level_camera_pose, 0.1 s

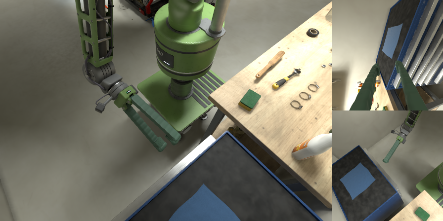R -1 561 181, 68 41 -61, -53 85 -3, 66. Camera 1638, -1 88 47, 100 1 0
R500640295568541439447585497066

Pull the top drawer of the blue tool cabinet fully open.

R491648292570530435459591499064
